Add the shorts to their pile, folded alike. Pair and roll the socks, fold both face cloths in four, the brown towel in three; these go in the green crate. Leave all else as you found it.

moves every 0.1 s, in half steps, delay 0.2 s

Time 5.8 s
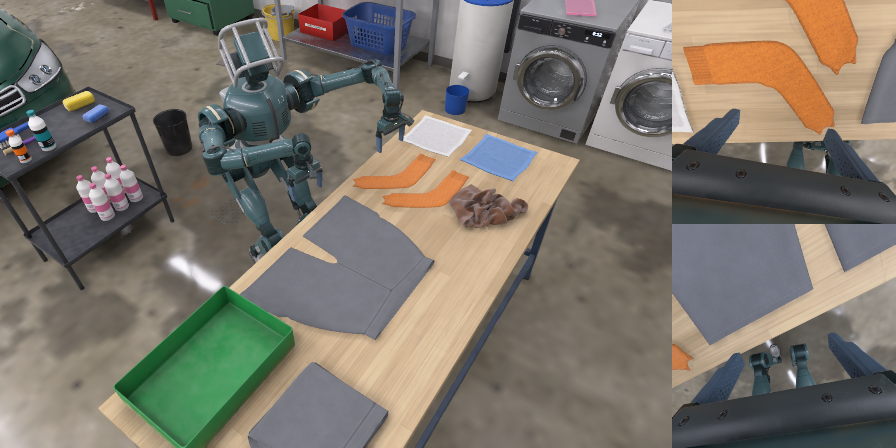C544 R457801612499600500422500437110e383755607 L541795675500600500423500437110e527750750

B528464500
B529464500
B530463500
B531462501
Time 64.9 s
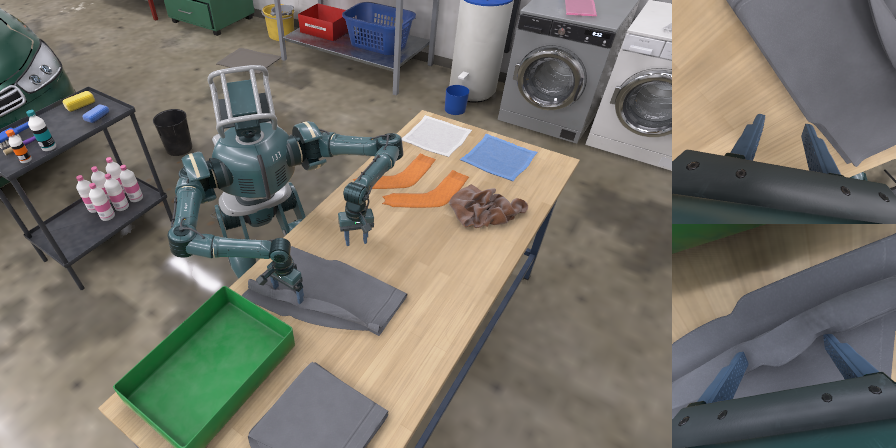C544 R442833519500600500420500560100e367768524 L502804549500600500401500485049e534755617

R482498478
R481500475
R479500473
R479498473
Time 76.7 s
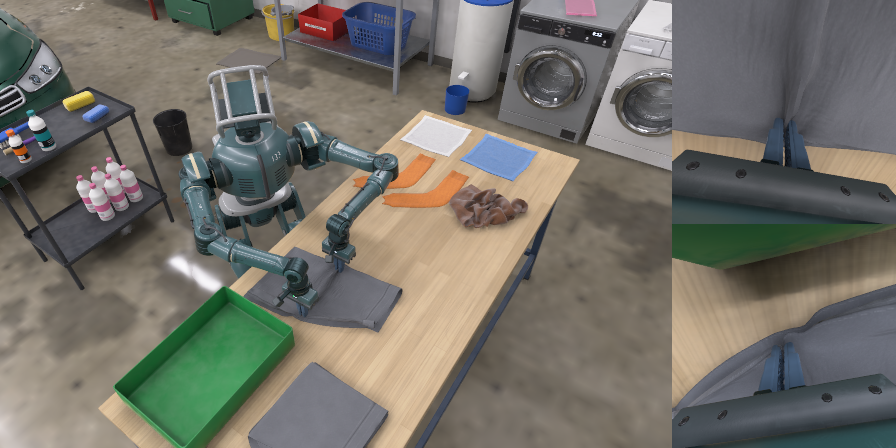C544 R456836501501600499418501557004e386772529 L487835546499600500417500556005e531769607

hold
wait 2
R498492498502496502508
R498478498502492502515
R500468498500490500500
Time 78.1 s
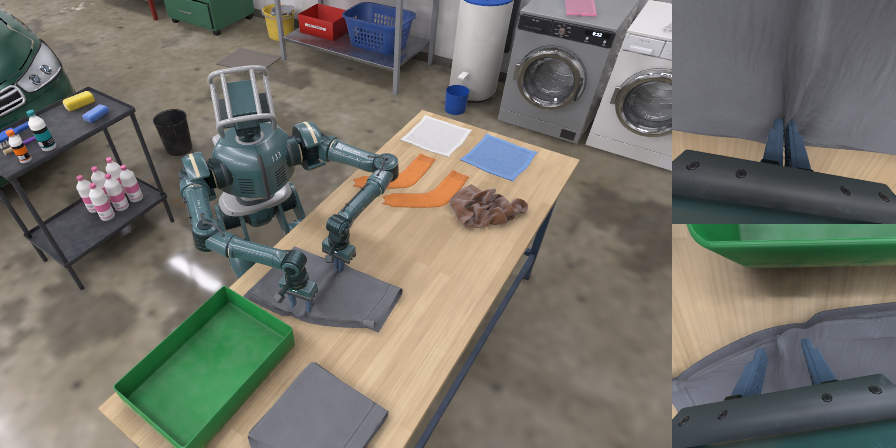C544 R455826500500600501408500538045e386767528 L487835546499600500417500556004e531769607

R498498498500464498503
R498498500500464498500
R498498500500464500500
R500500498500462500500
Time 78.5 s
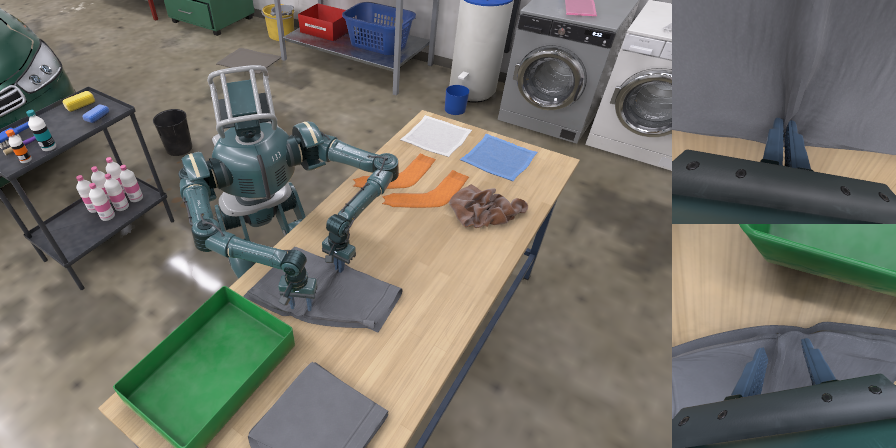C544 R455826499501600501401500514047e385767528 L487835546499600500417500556004e531769607

R500500498500462500500
R500500498500464498500
R500498498500464498500
R500500498500464500500
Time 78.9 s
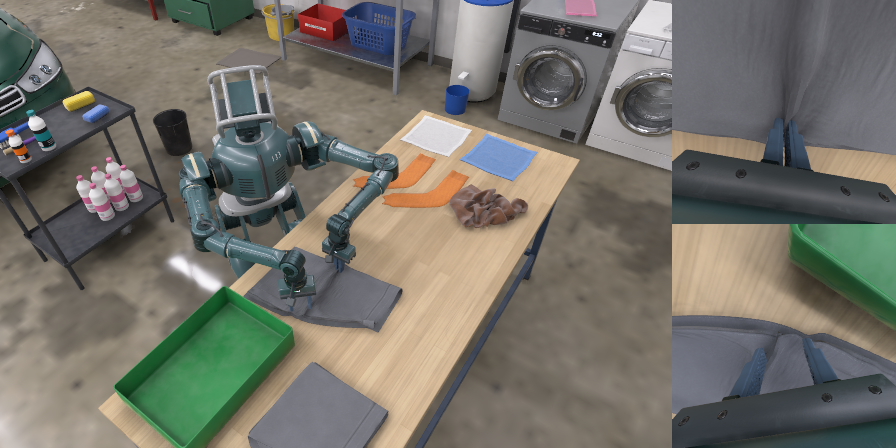C544 R455825499501600501401501486048e385767528 L487835546499600500417500556004e531769607

R500500500500464500503
R500500500502464500500
R498500498502466500500
R500502498500466498500
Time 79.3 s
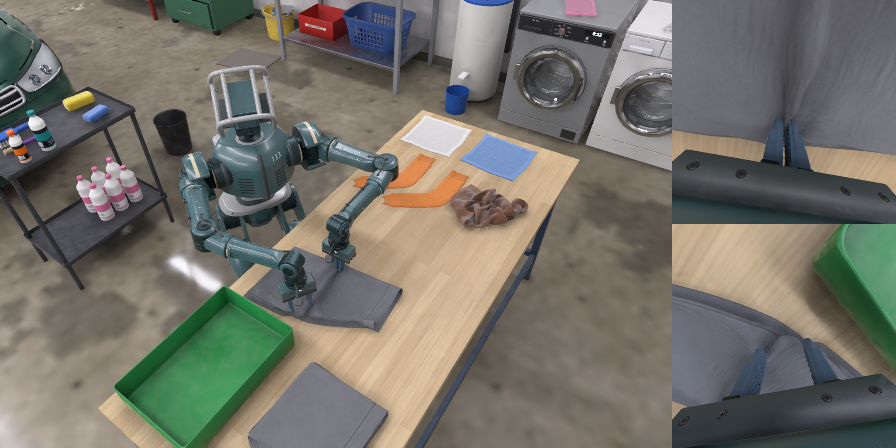C544 R455825499502600502409502459050e385767528 L487835546499600500417500556004e531769607

R500502498500468498500
R498502498500468498500
R500502500500468498500
R500508500500470498500
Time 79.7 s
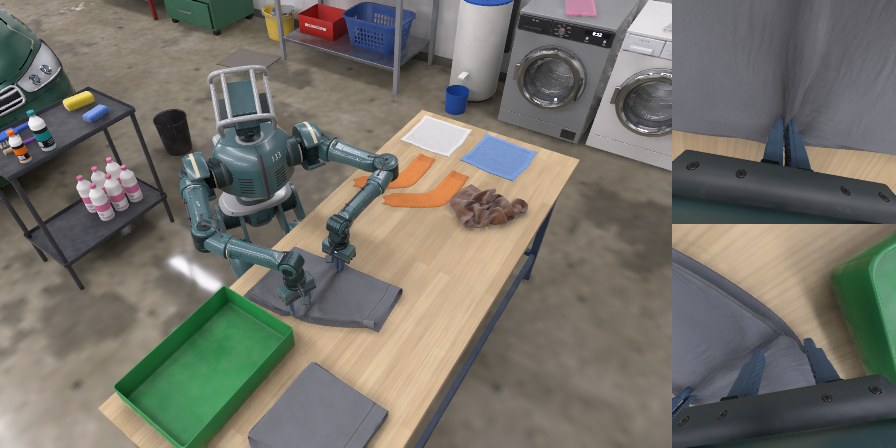C544 R454825499502600503422503438051e385768528 L487835546499600500417500556004e531769607

R500512500500472498500
R500516498500474498500
R500514498500478500500
R500510500500486500500
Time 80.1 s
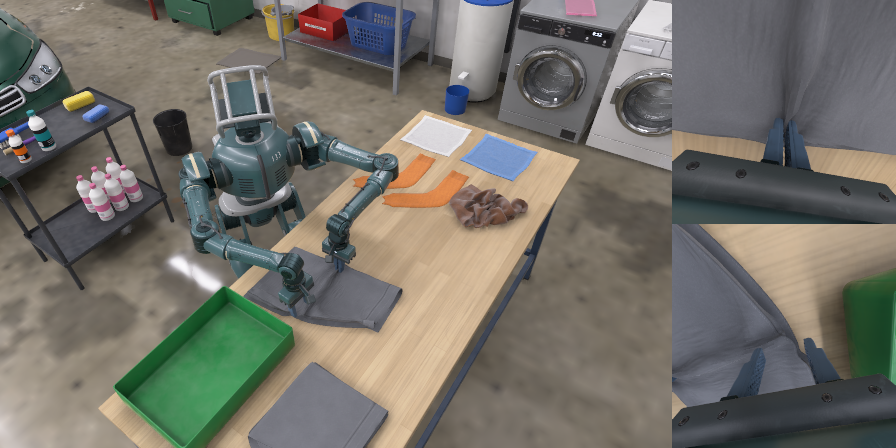C544 R454826499503600504438505421051e385769528 L487835546499600500417500556004e531769607

R500504500
hold
hold
R502510502500502500500
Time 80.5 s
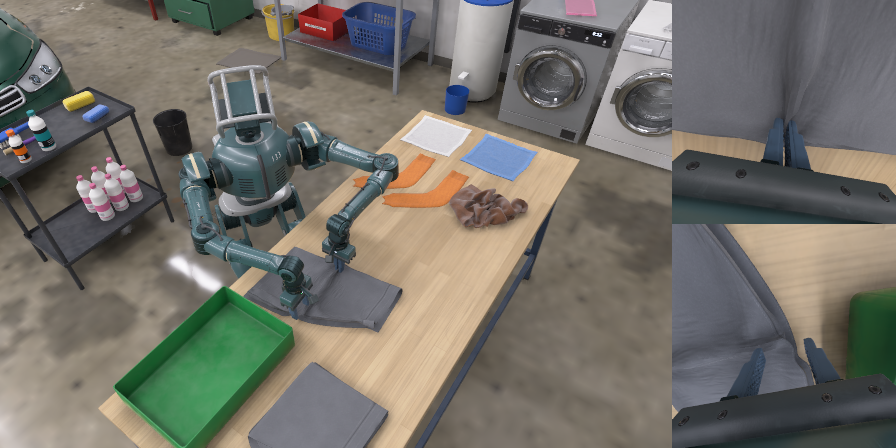C544 R454828499503600505448505415051e385770528 L487835546499600500417500556004e531769607

R503520505500504500500
R505524505500506500500
R505520507
R503512505500502500500
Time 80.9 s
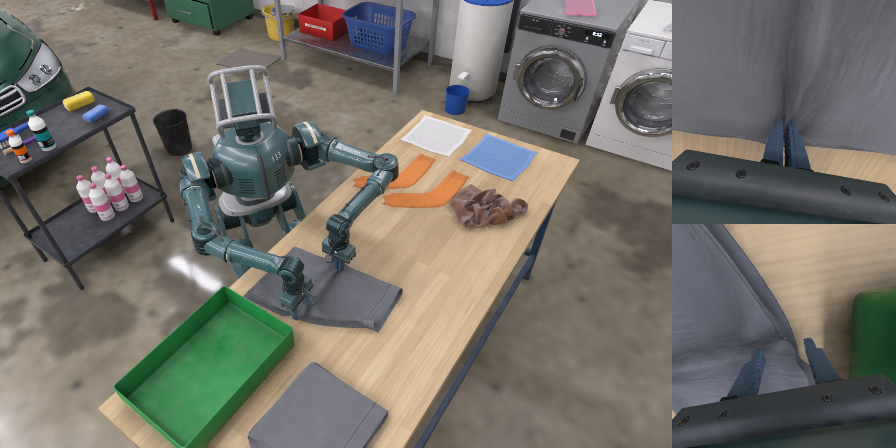C544 R454830499503600505446505416051e385771528 L487835546499600500417500556004e531769607

hold
hold
hold
R500504500
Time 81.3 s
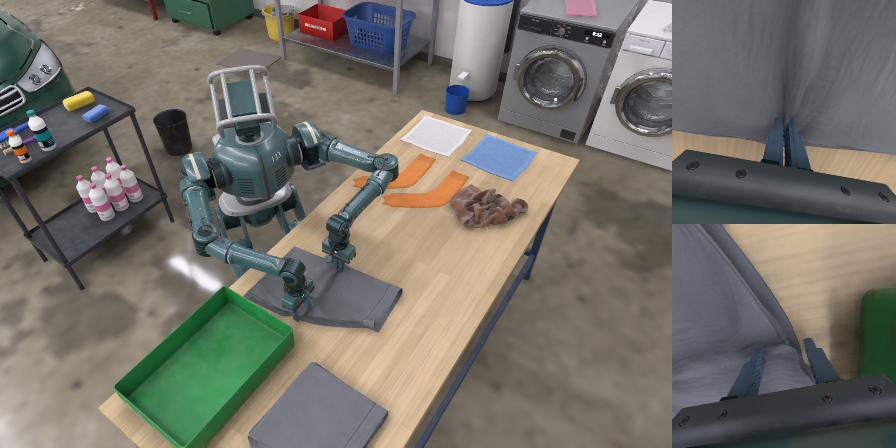C544 R455833500503600504445505417051e385772528 L487835546499600500417500556004e531769607

R500506500
R500508500
R500508500
hold
R500504500
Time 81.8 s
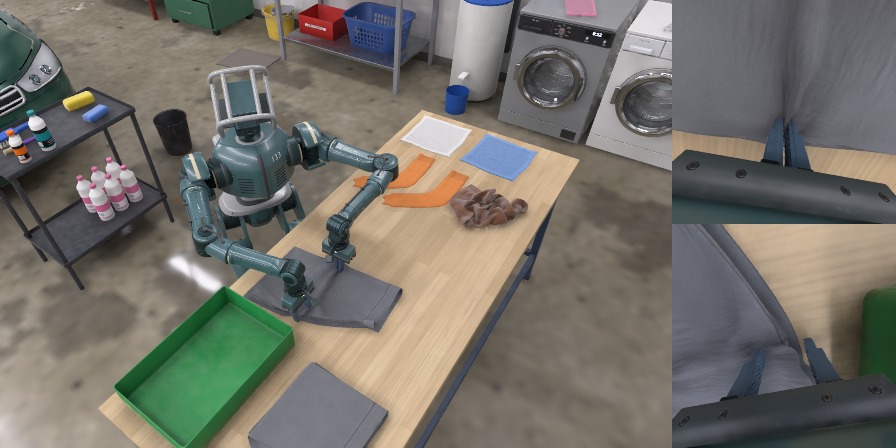C544 R455834500503600504445505417052e385773528 L487835546499600500417500556004e531769607

R502502500
R502504498
R500506498
R500508500
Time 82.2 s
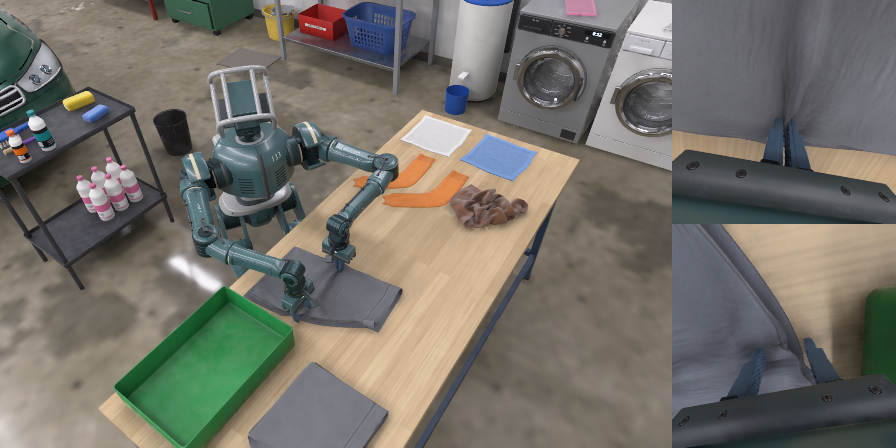C544 R455835500503600504445505417051e385773528 L487835546499600500417500556004e531769607

R500508500
R500508500
R500508500
hold
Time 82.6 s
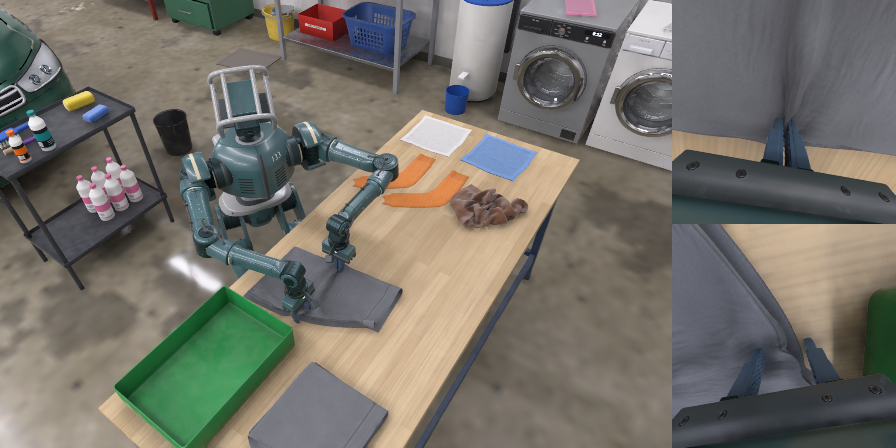C544 R455836500503600504445505417051e385774528 L487835546499600500417500556004e531769607

hold
R500506500500500500496
R502506502
R502508502500500502494
R502508502
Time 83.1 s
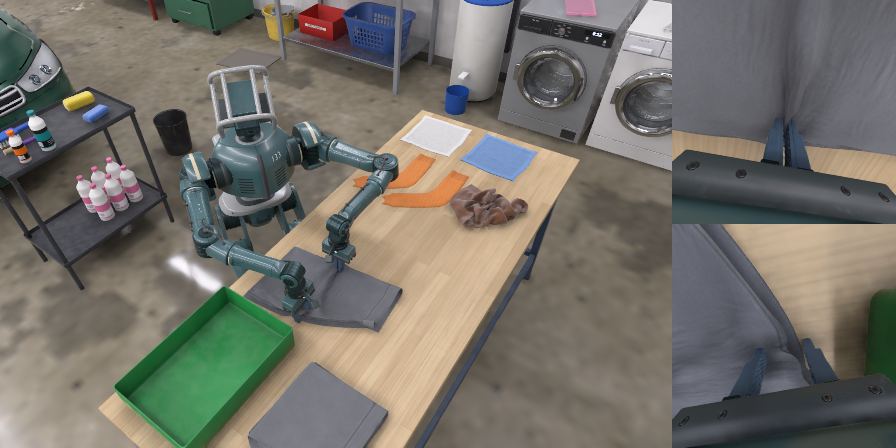C544 R455836500504600505445506417048e385774528 L487835546499600500417500556004e531769607

R500508500500500502493
R502508502
R502508502498502502494
hold
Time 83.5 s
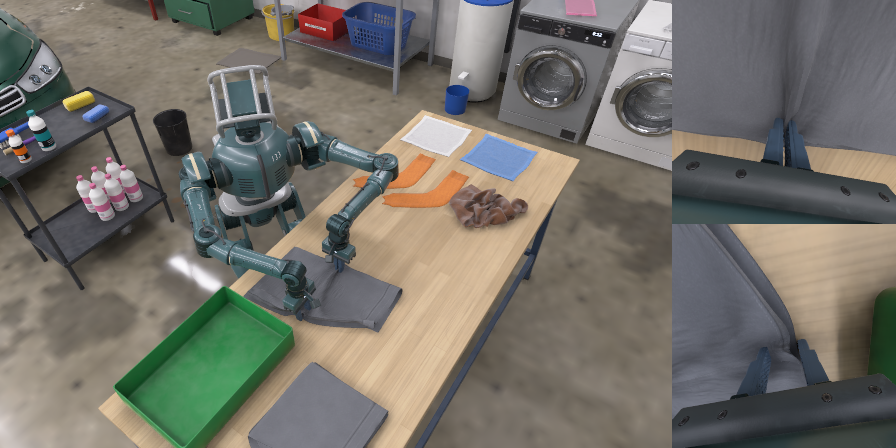C544 R456836501503600505445506417037e385774528 L487835546499600499417500556004e531769607

R500508500500500502495
R502508502
R500508500500500500494
R502508502
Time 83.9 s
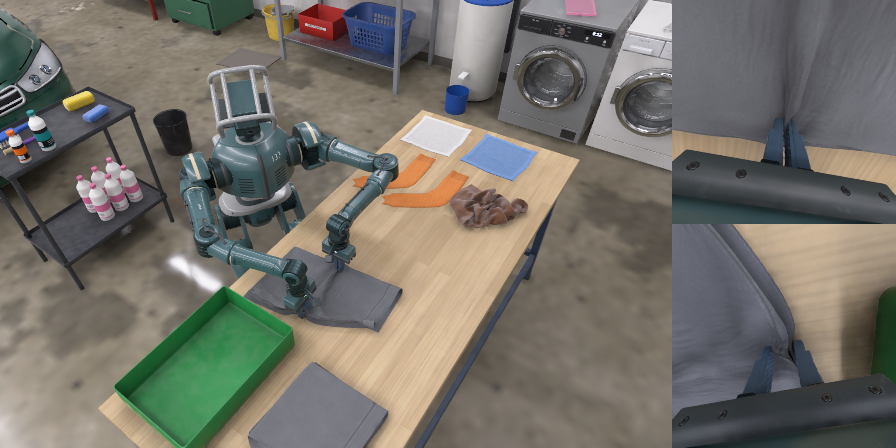C544 R456836502503600505445506417027e386774528 L487835546499600499417500556004e531769607

R500508500498502502494
R502508502
R500508500500500502492
R502508502
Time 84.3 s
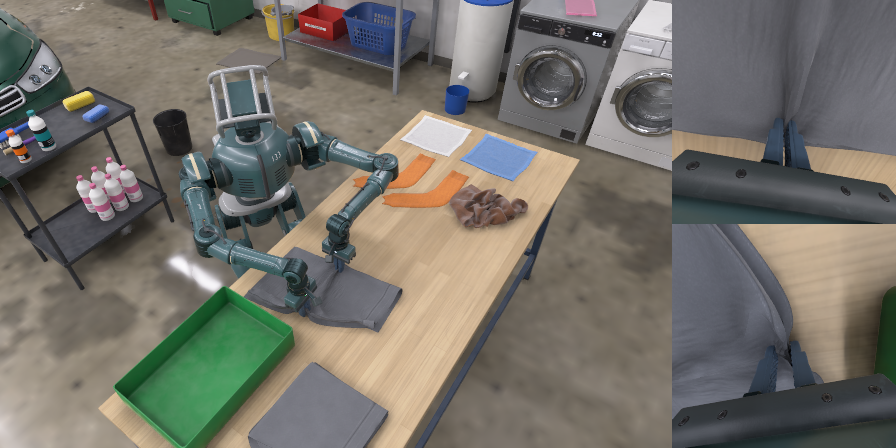C544 R457836503504600504444506417018e385774528 L487835546499600499417500556004e531769607

R502508502500500500493
R502508502
R502510500500500502494
R502508500500500502494
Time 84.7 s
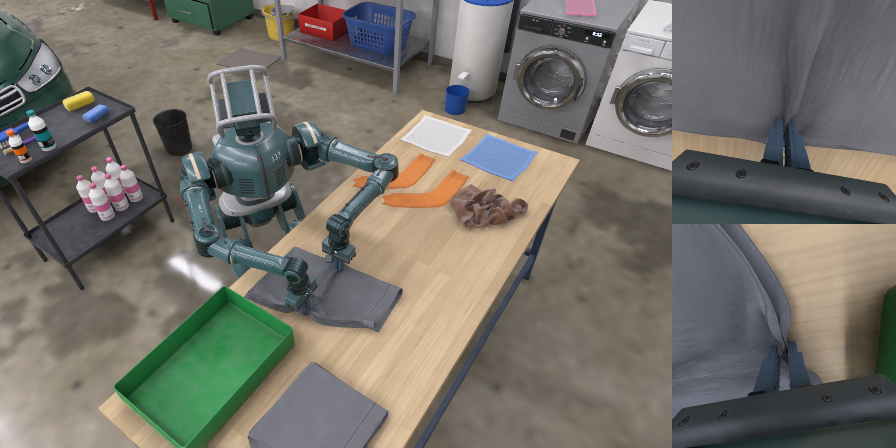C544 R457836503504600504444506417012e386774528 L487835546499600500417500556004e531769607

R500510502500500500495
R500510500500500500495
R500510500500500500495
hold
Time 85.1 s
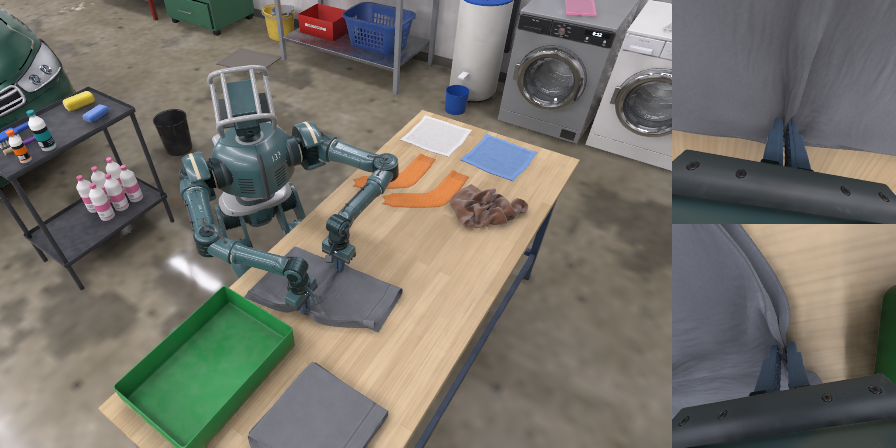C544 R457835503504600504444505417010e386774528 L487835546499600500417500556004e531769607

hold
R500500500504500499500 L502496502
R500490500507502497500 L502484502
R498480500509504496500 L502474500
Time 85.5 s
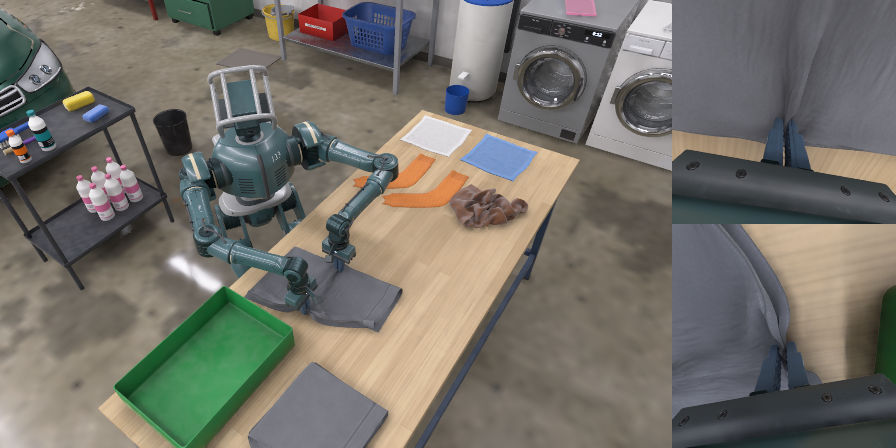C544 R457835503504600504445506417009e385774528 L487835546499600500417500556004e531769607

R497470497509504496500 L500466500500502498500
R497460497510504494500 L500462500
R498454498512504492500 L502456500
R498452498512504490500 L502452500500502498500
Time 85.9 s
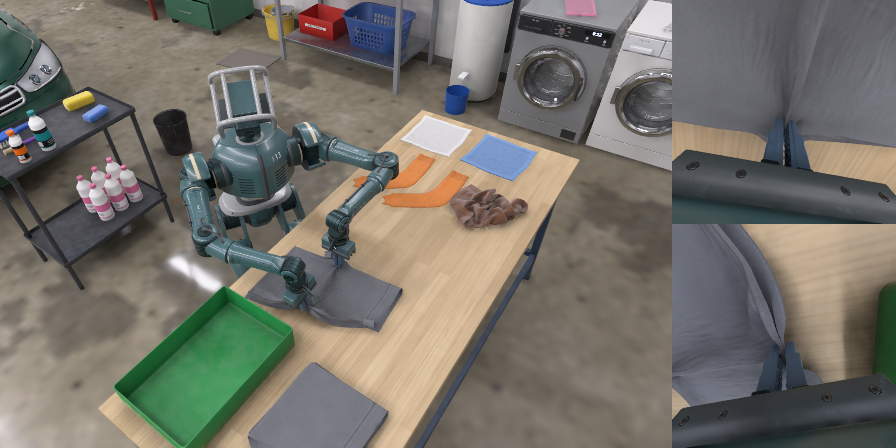C544 R457830504507599511443513419007e385773528 L487829546500600500418500557004e531767607

R499448496513504488500 L502448500499502496500
R497444495511504486500 L500446500499502496500
R497442497512502484500 L502444498497502495500e496466501
R498440498512500482500 L502444498497502495500
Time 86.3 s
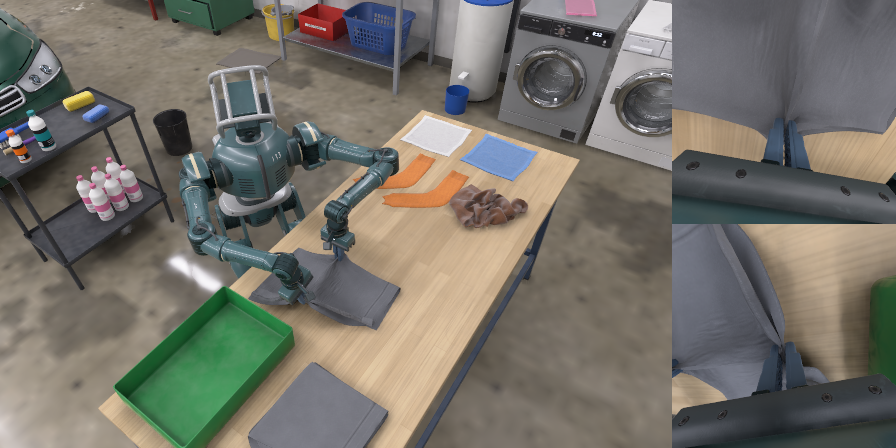C544 R457819503515597520442525422007e383770527 L487818546502600499418502558004e530763607

R499440496512502482500 L502444500497502493500
R499440496512502484500 L502444500497502493500
R499442496511500486500 L502444498497500495500
R499444496511500486500 L504446499497500495500
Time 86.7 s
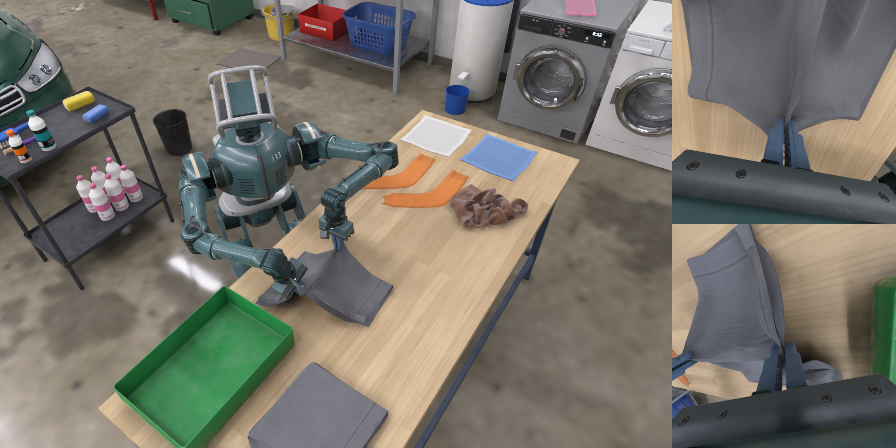C544 R458807503528592528445539426006e379767526 L487806546506600497419507559004e530756607

R499448496511502486500 L504450499497502495500
R497452495509502488500 L502456498497502495500
R498454498509500488500 L502460498497502495500
R498460498506500489500 L502464500499502496500
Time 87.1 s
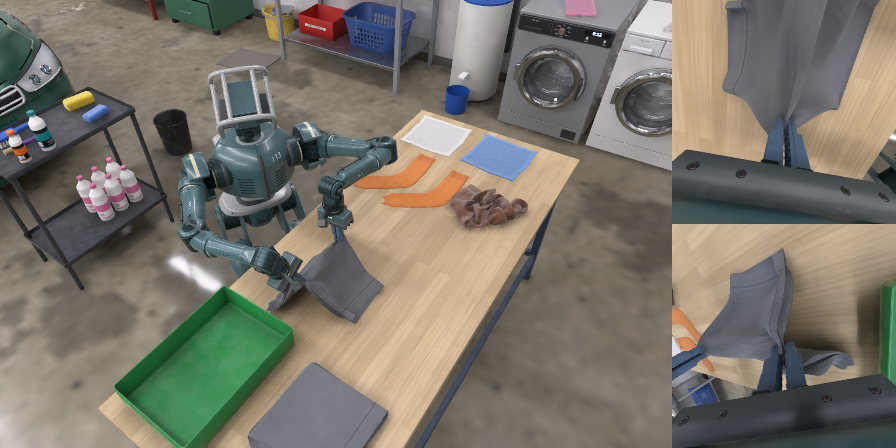C544 R458796503537586536449551430006e378765526 L488794545508599494420511559004e528751608

R498466498506502491500 L502468500499500496500
R498480498 L500482500
hold
hold
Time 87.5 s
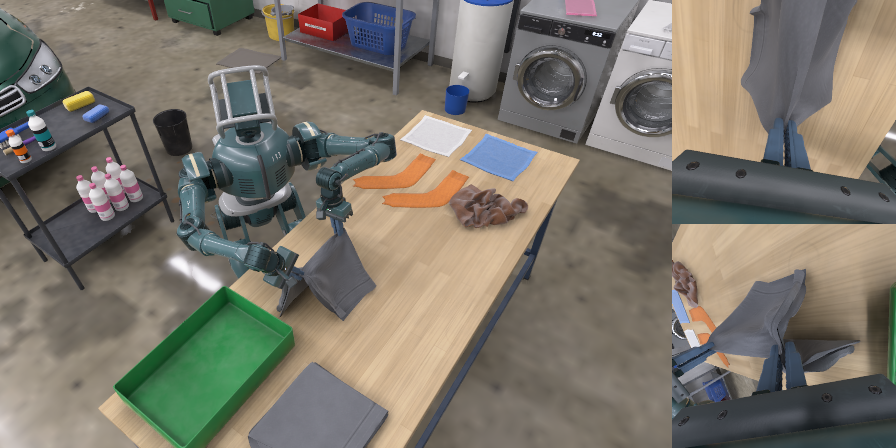C544 R458789503543581539453557433006e377763526 L488787545511599492421514559004e527748608

R498498498 L502502500
hold
hold
hold
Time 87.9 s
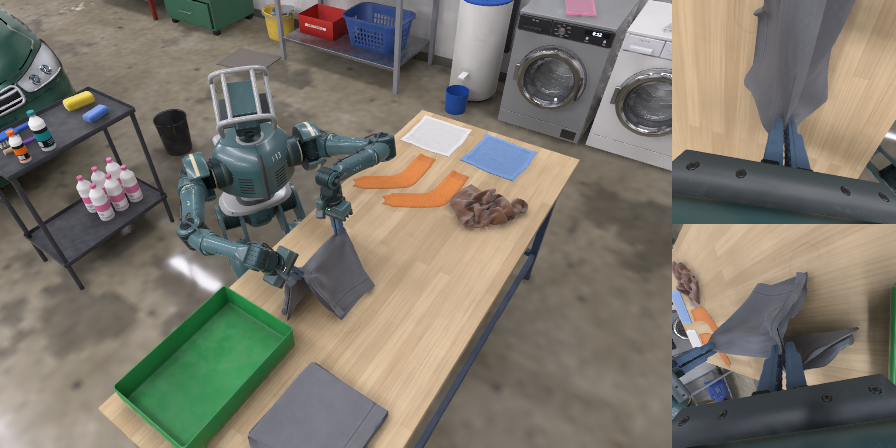C544 R458788502543581539453558433006e377763526 L488787545511599492421514559004e527747607

hold
hold
hold
hold
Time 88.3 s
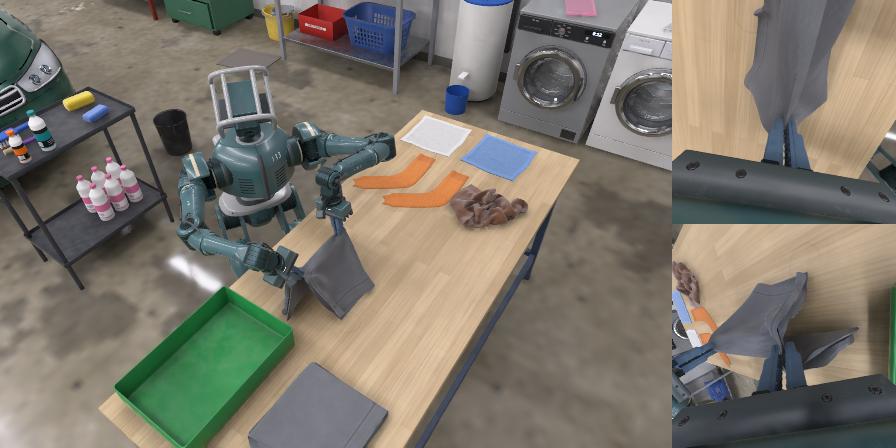C544 R458788502543581539453558433006e377763526 L488787545511599492421514559004e527747608

R498484500498500500500 L500488500498502498500e497486503
R498470500496502499500 L500476500
R496460499494504499500 L500468500497502497500
R496462499494504499500 L502466498497502495500
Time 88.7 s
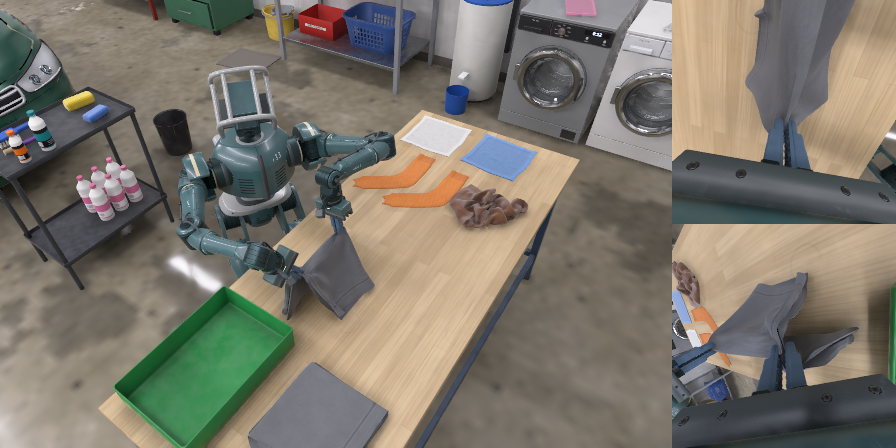C544 R458785503543582538453557433006e377761526 L488784545512599491421515560004e526745608

R496458499495504497500 L503464497497502495500
R496456499495504497500 L501462494497502495500
R496454499494504499500 L501460494495502495500e487468503
R496454499492504498500 L502458492495502493500e484458509
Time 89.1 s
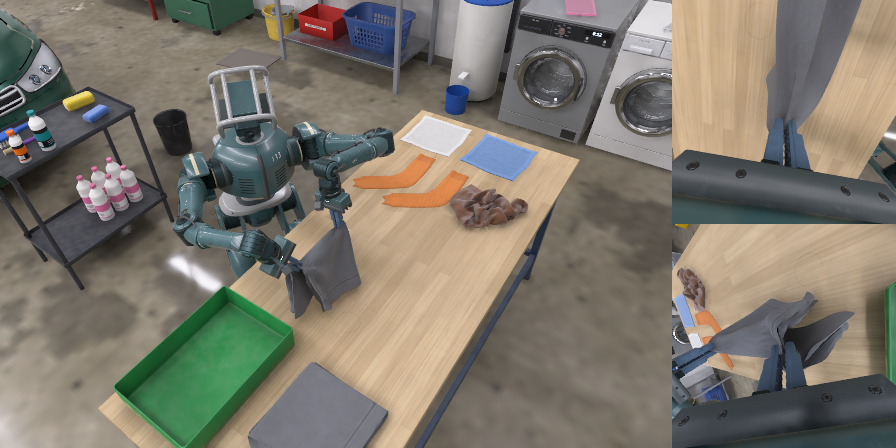C544 R457778502546582534452555432006e376758527 L488778544514598489423518561004e525743608

R496454499493506496500 L502456492495502493500e483464504
R495452497493508496500 L501456488495504493500e484474499
R493452492491510496500 L501456484493506492500e484478497
R492452490491512494500 L502454480491508492500e480470500
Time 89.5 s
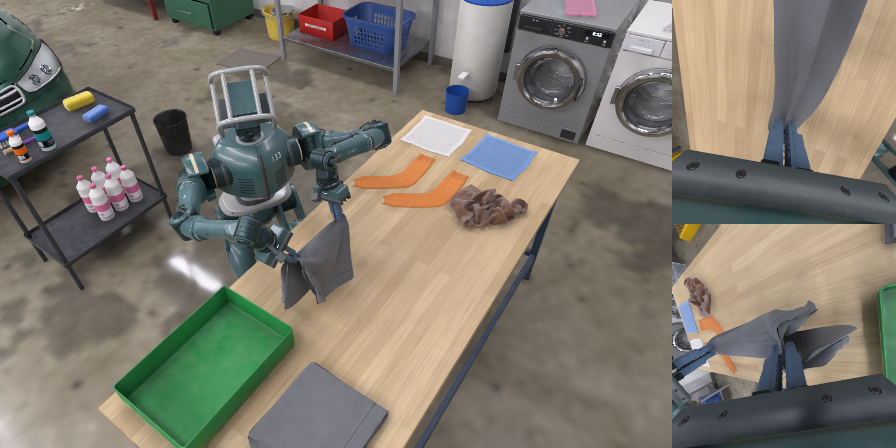C544 R456768502548583528450552431006e374753527 L488769543518597485424524561004e522736609

R489452485491512494500 L498452473490510490500e473462502
R486452481489514494500 L497452467490510490500e470466496
R485454474489514494500 L496456462490510490500
R482458471489514494500 L497458458490510490500
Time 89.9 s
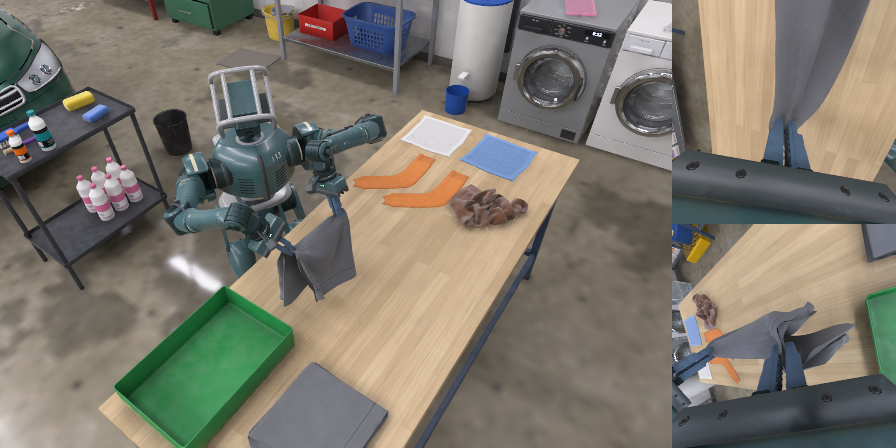C544 R455758499553583518446550432006e371748528 L488759537524595478430532564004e518729609

R480462469490514492500 L496462454490510490500
R480466469490516492500 L494466452490510490500
R479470467489516494500 L492472451490512490500
R479474465489516496500 L491474449488512491500
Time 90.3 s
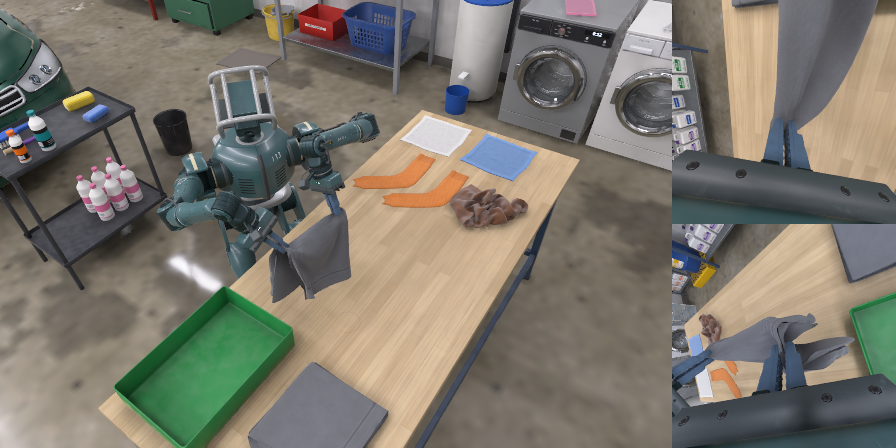C544 R451749493559580505441547434006e367744529 L488750528528591470438541566004e511725605

R477478462489518496500 L490476445488512491500
R474480460487518495500 L488480442488512491500
R474482460487516495500 L486482442490512492500
R474484458489516496500 L486484442490512492500
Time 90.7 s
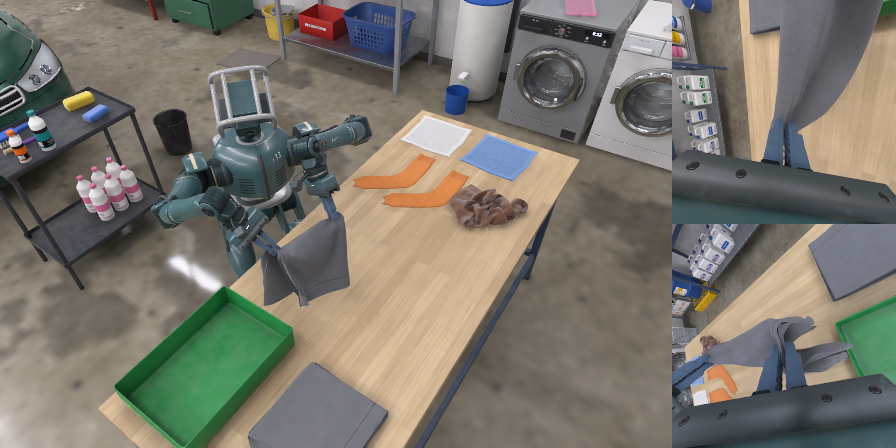C544 R446744485562578490435544438006e363742529 L486744517531586460447551568004e505724600

R476488458489516496500 L486488442490512492500
R476492460491514494500 L488494444489512494500
R477494462491514496500 L487496446489510494500
R479496465491514496500 L486496450491510494500
